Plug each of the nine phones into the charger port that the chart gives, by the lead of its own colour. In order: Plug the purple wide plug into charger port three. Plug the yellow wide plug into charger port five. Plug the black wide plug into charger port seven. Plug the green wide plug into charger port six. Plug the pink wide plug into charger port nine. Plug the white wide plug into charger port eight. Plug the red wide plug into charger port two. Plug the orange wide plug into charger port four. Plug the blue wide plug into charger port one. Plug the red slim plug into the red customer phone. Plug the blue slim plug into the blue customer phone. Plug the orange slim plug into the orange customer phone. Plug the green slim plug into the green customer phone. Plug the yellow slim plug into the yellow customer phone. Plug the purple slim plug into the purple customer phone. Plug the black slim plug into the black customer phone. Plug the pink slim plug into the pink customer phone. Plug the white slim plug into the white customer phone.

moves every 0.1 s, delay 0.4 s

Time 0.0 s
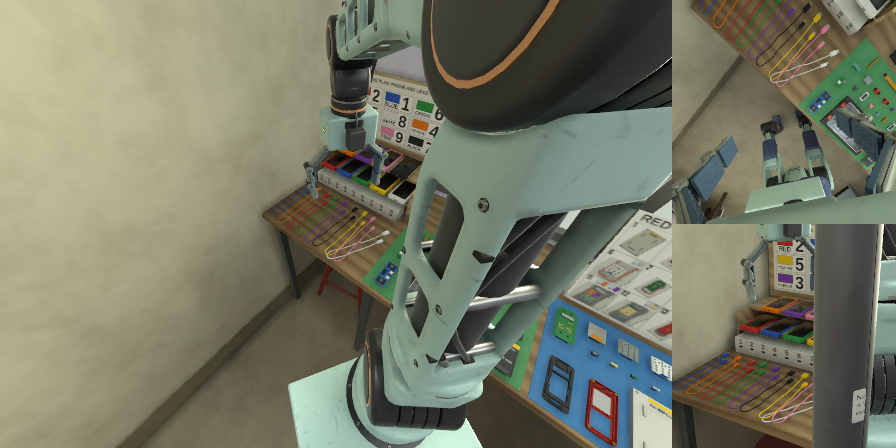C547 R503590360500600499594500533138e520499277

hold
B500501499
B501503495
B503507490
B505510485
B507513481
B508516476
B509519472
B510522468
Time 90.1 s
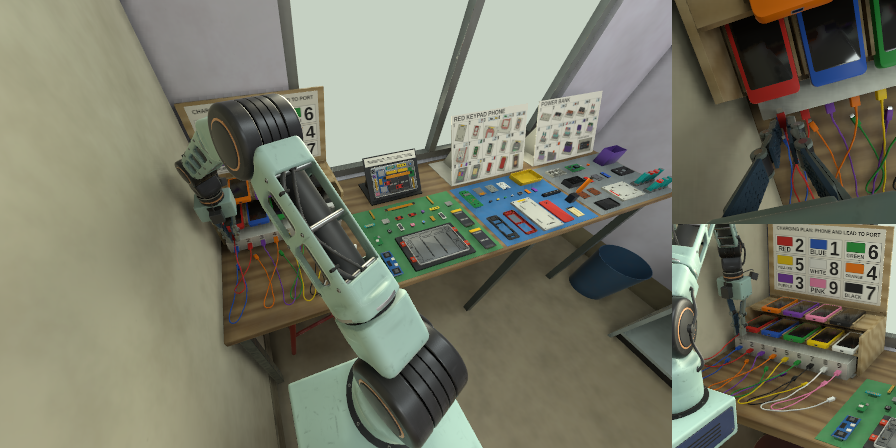C547 R413653375497600507595500533011e473537322

hold
hold
hold
R499500503
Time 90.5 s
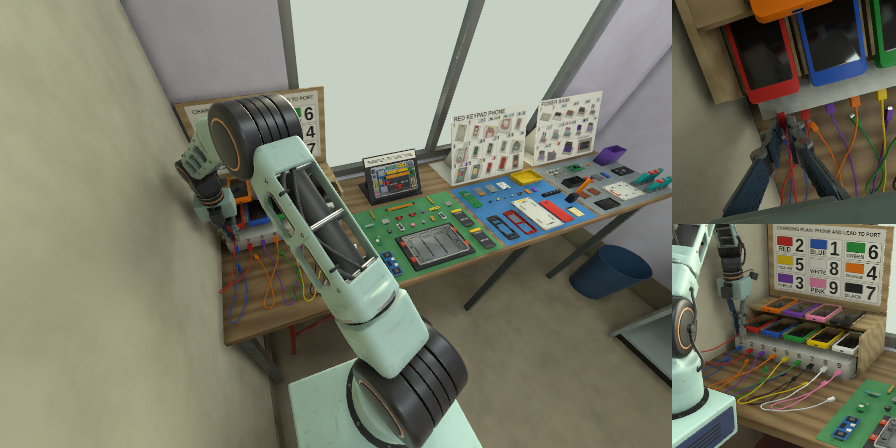C547 R413653375497600507595500533011e473537322

R498500506
R498500507
R498499506
R498500507
R497500509501500500500
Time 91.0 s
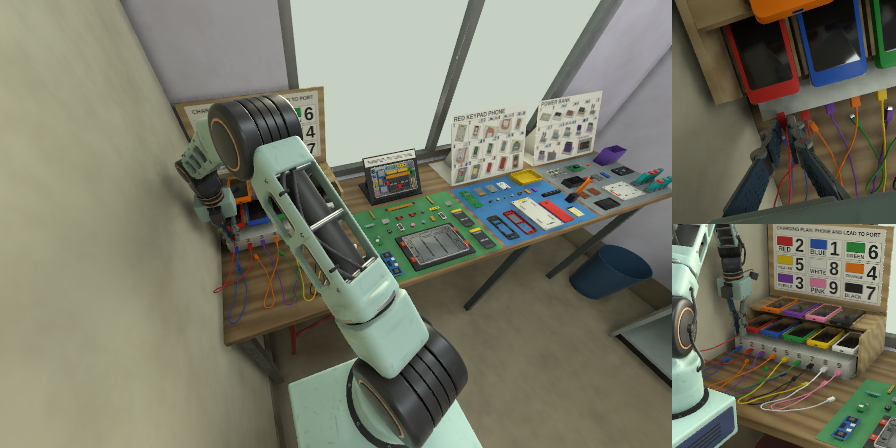C547 R413653376497600507595500533011e473537323

R497500509
R497500510
R497500509
hold
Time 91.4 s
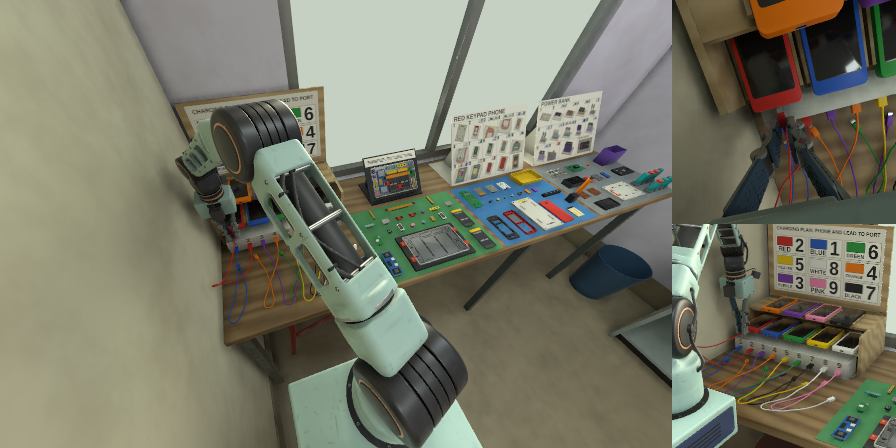C547 R412652379497600507595500533011e472540324

R499500503
R500500500
R501500499
R501500500500500500500
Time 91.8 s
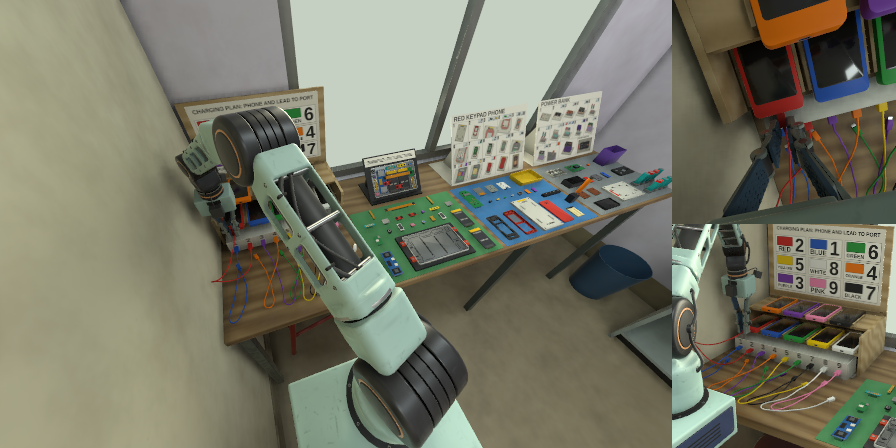C547 R411653381498600507595500533011e471542325

Re503502504
hold
hold
R500500500500500500510
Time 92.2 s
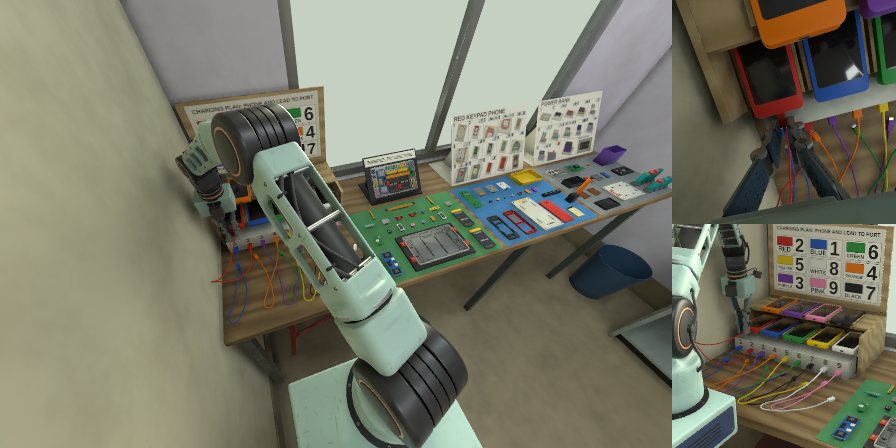C547 R411653380497600508595500533011e471541324

R500500499500500500507
hold
hold
R500498500
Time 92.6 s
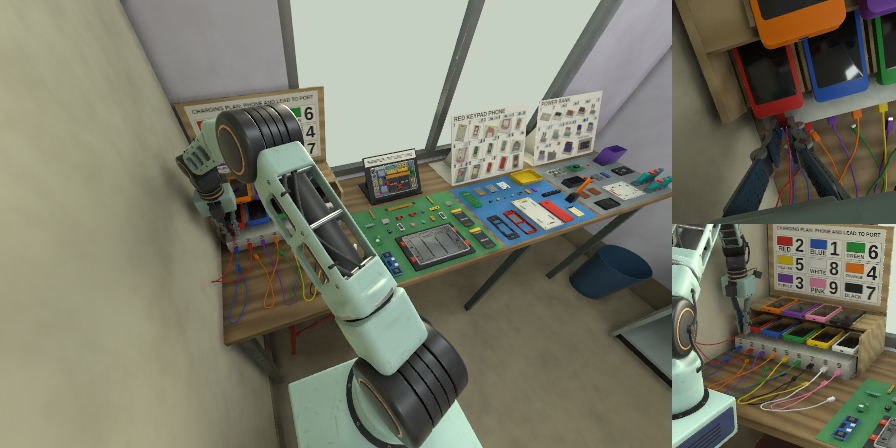C547 R411652380497600507594500533011e472541325

R500491500
R500484500500500500496
R501486497500498500500
R502494492499496500500
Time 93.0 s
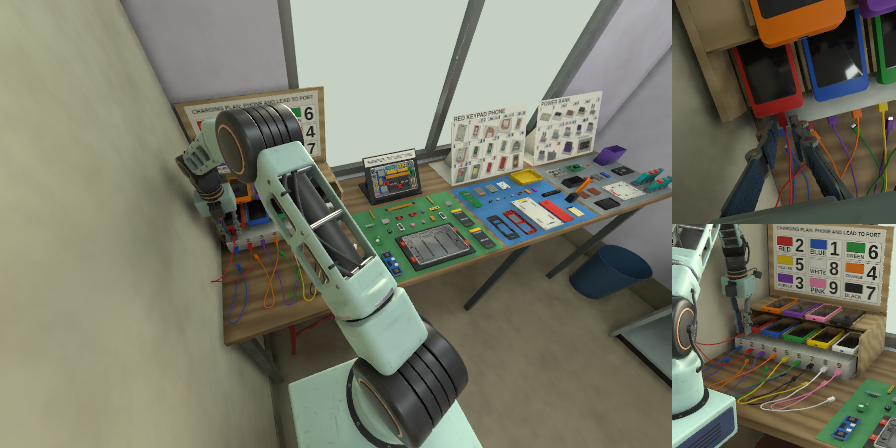C547 R411652380497600507594500533021e472541325

R505500483499492499500
R507501474500487499500
R509502468500485500500
R510502468499485500500
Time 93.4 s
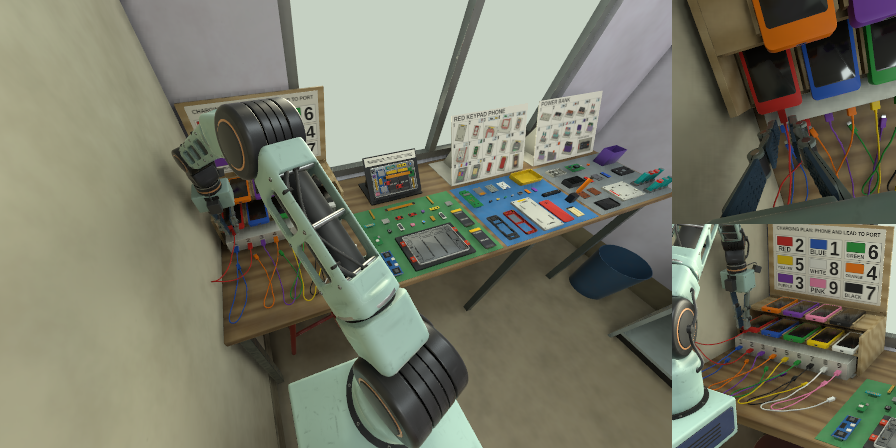C547 R411648380497600508594500533017e474538324

R508502474499487500500
R505501482500491499500
R502501491500495499500
R500501497
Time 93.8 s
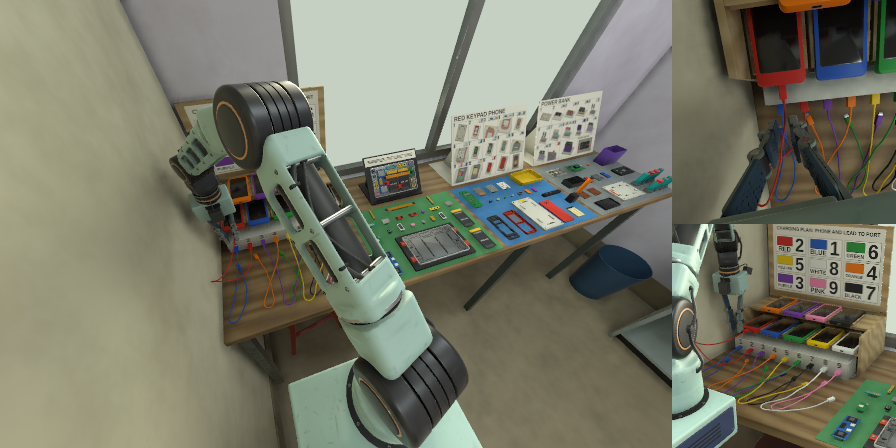C547 R414648369496600507587500550017e477531320

R500500500499500500500
hold
R500500500500501500490
R502501500500504500500
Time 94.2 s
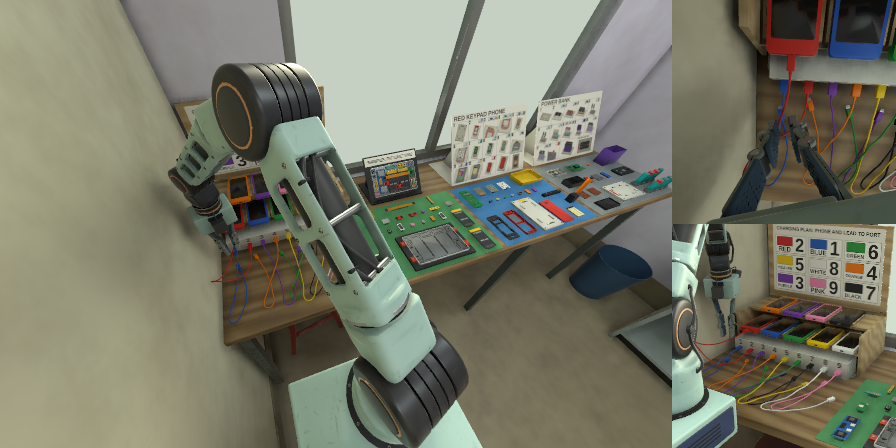C547 R417648361496600506579499562017e479527318

R504501499500508500500
R506501498500512500500
R506502498500513500500
R505502498500511500500
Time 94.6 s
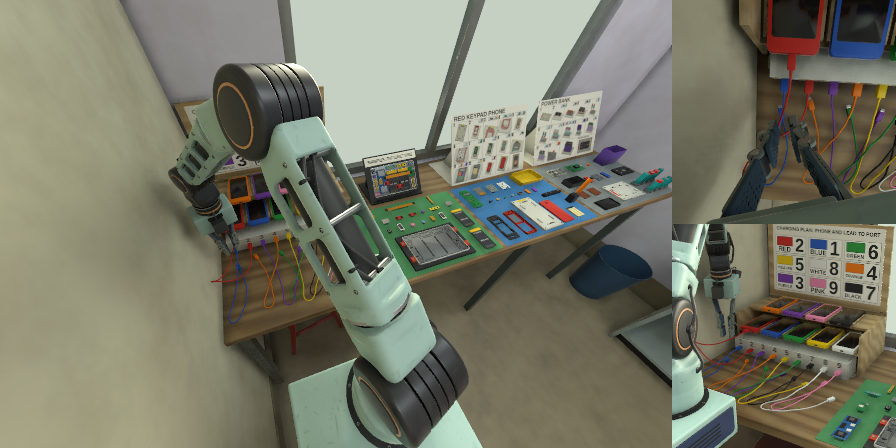C547 R417648361496600506579500562017e479527318

R503502498500507500500
R503501499500505500500
R503503500500505500500
R502508500
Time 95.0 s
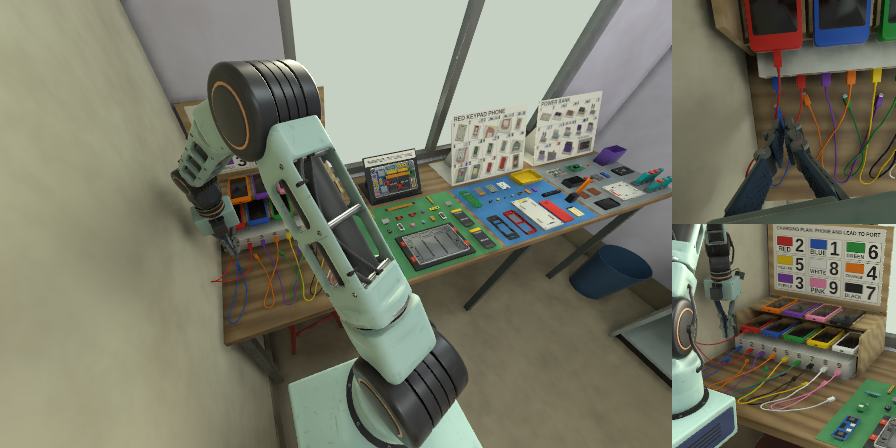C547 R419649360497600506588500548004e479526316

R501515499500502500500
R500524499
R500529500
R500530500
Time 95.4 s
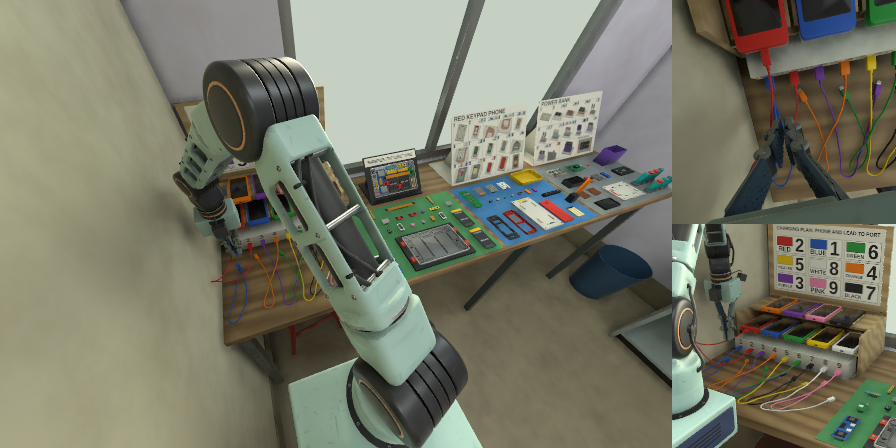C547 R421650360497600507592500539004e479526315

R500526500
R500517500
R499509500500499500513
R498504500500497500500
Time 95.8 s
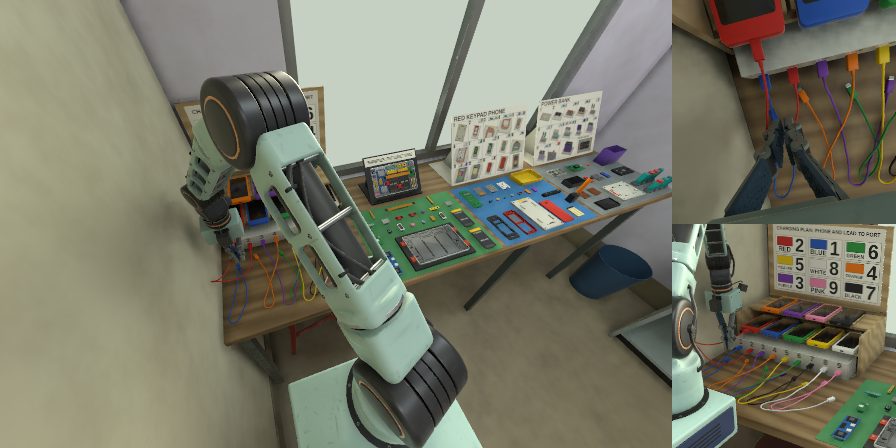C547 R421659359497600506593500538004e475530317

R497502499500496500500
R496500499500495500500
R496499499500494500500
R496500499500494500500
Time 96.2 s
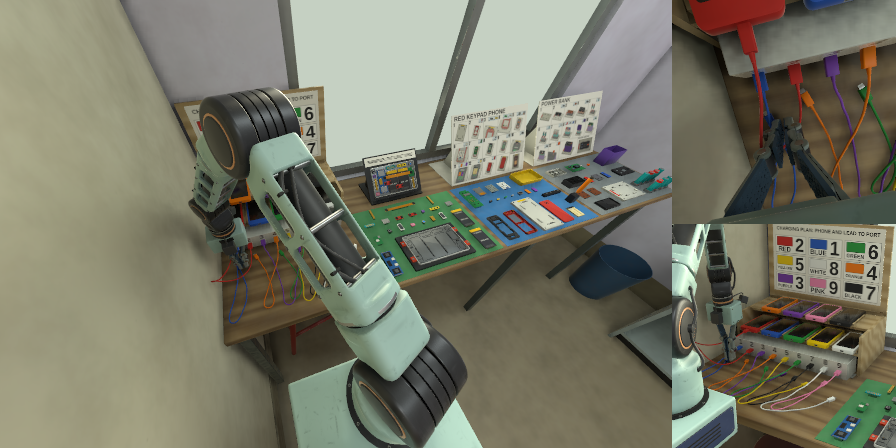C547 R421668359497600506592500538005e472535320

R495500499500495500500
R495500499500495500500
R495500499500494500500
R496500500500494500500
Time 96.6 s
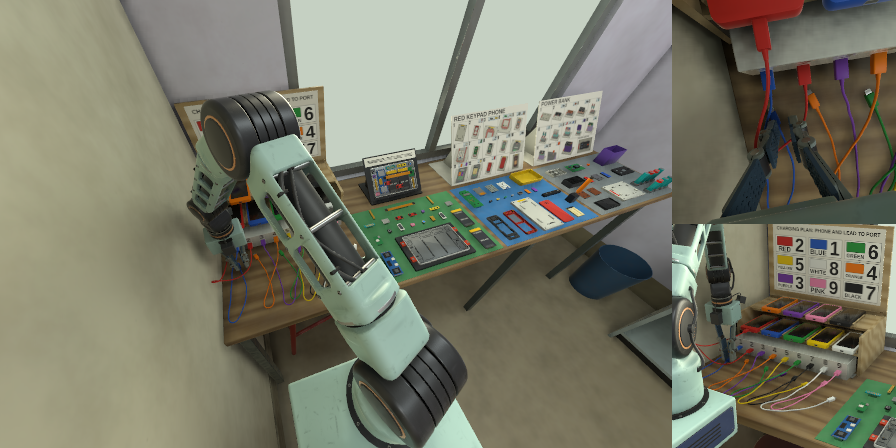C547 R419668359497600506589500545017e472535320

R496500499500495500500
hold
hold
hold
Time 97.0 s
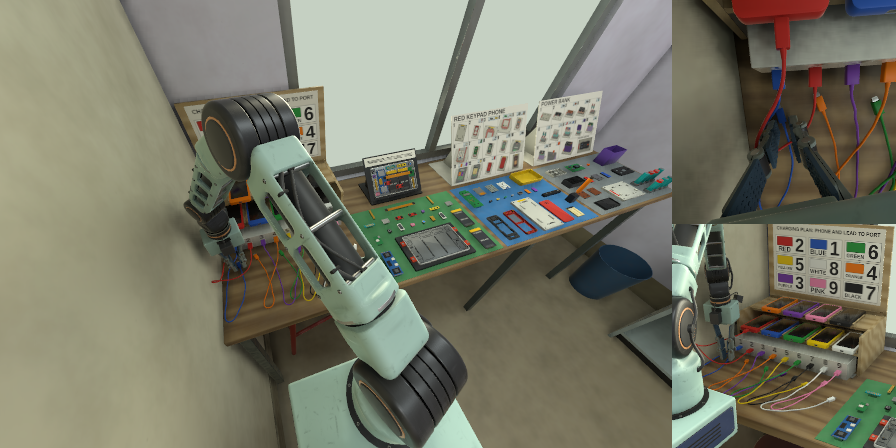C547 R417668359497600506585500552017e472536321

hold
hold
hold
hold
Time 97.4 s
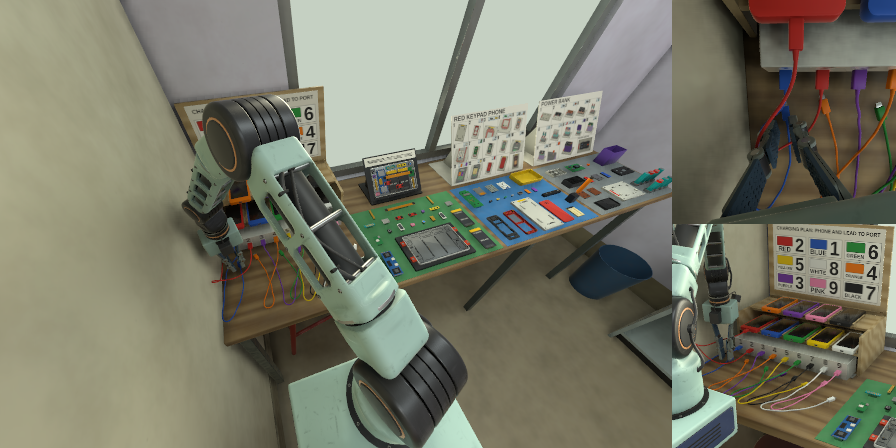C547 R416668358496600506583500556017e472537321

R500500501500502500500
R500500502500504500500
R500500503500505500500
R500500503500505500500
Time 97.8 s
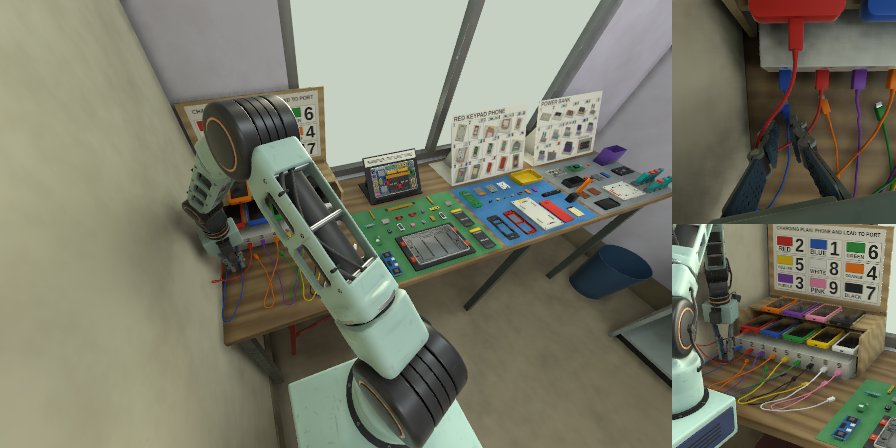C547 R416668358496600506583500556017e472537321

R500500503500504500500
R501500503500504500500
R501500502500505500500
R500500502500505500500
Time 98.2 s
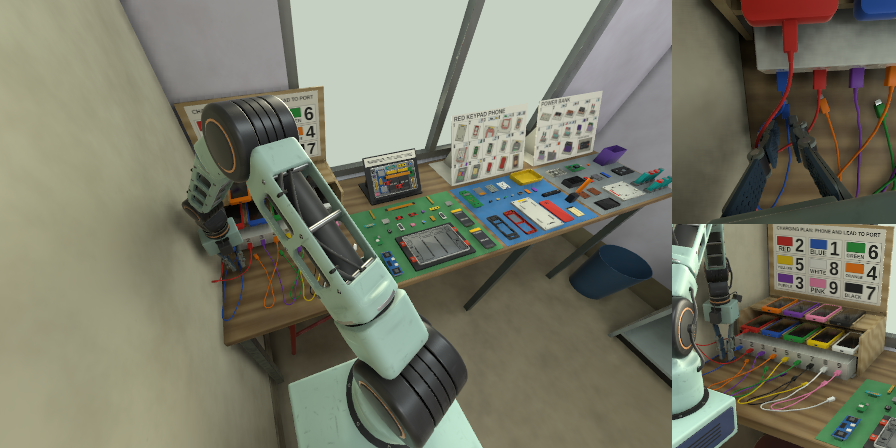C547 R416668359497600506585500552017e471537321

R500500503500505500500
R500501503500504500500
R500505501
R500509500
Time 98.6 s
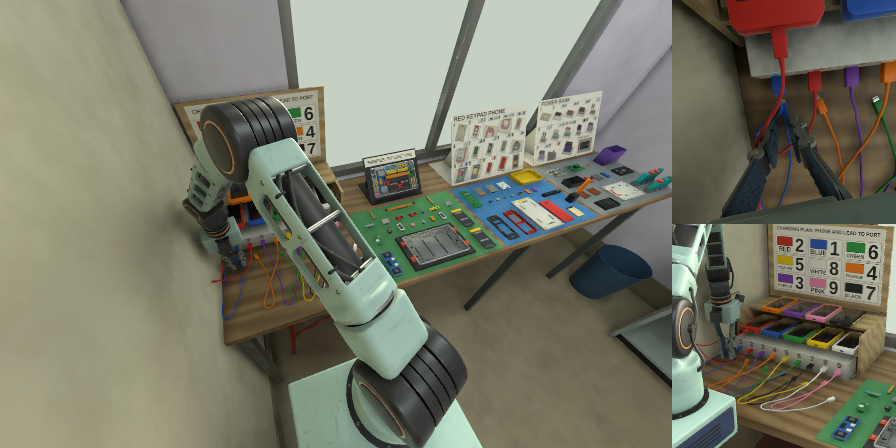C547 R416668360497600506588500547017e471537321

hold
R500502500
hold
hold
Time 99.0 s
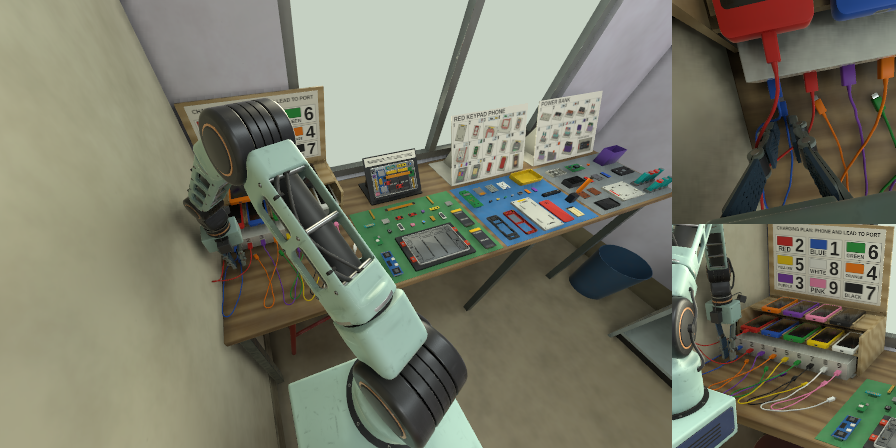C547 R416669361497600506591500541017e470538321

R500500500500501500483
hold
hold
hold
hold
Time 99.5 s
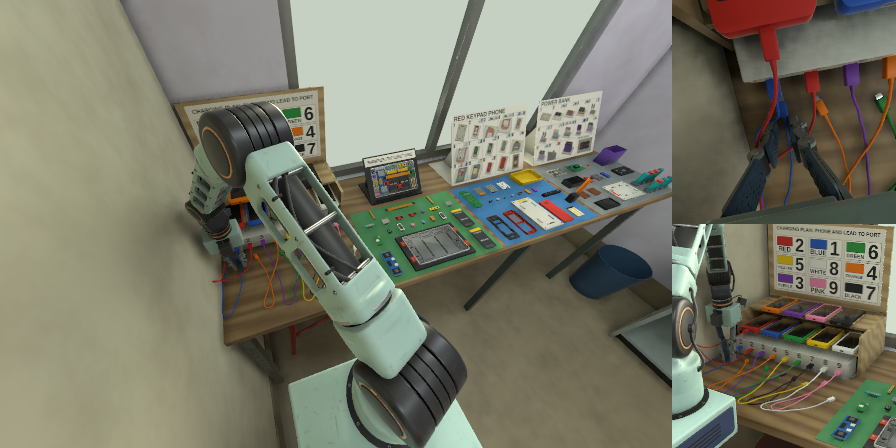C547 R416671361497600506591500541017e470539321

hold
hold
hold
R504499502
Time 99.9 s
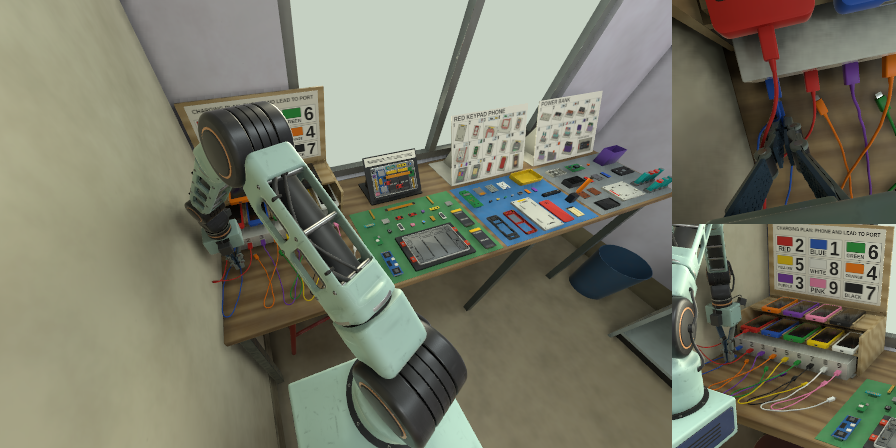C547 R416671361497600506591500540003e470539321

R509498502
R511497500500499500500
R510497497
R509499491500498500500
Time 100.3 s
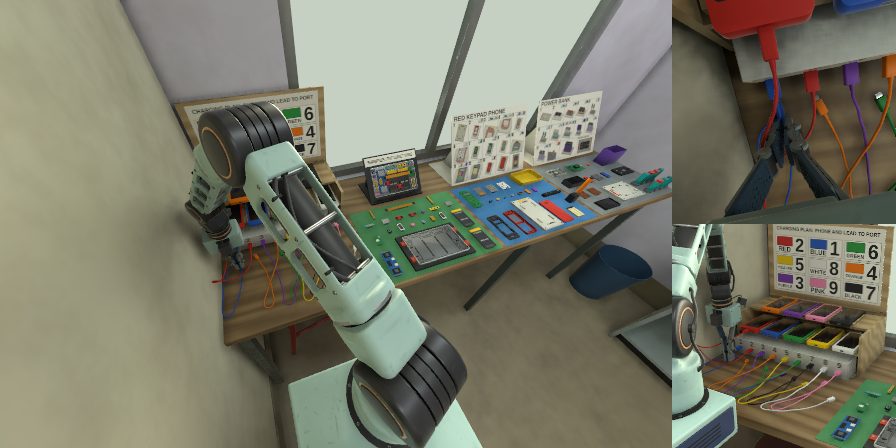C547 R416671361497600506591500540003e470539321

R509501486500496500500
R506502486
R504503490500498500514
R502502495
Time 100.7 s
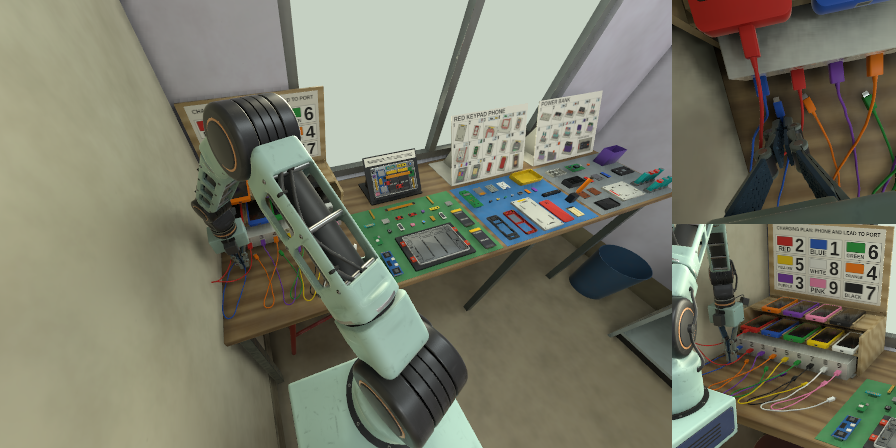C547 R420669361497600506591500541003e472537321

hold
hold
hold
R501497500
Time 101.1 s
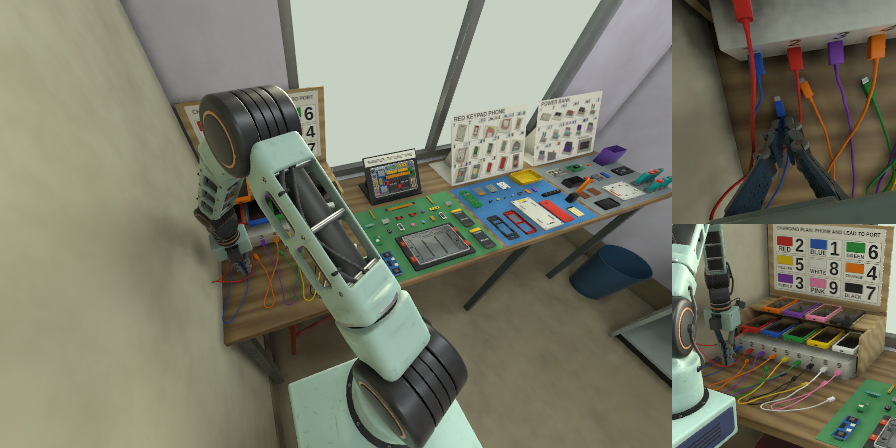C547 R423670355497600506589500545005e473534319

R501494500
R500495500
hold
hold
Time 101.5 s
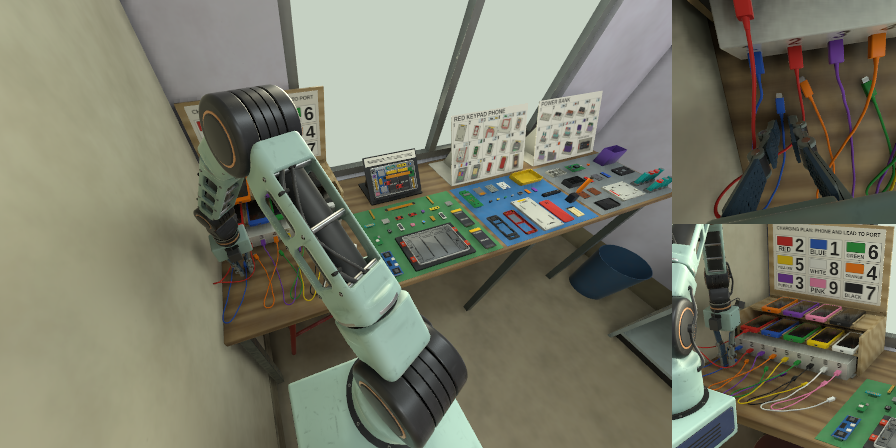C547 R424670355497600506589500545017e473534319

hold
R499500502500502500500
R498500504500503500500
R498500505500504500500
R498500506500504500500
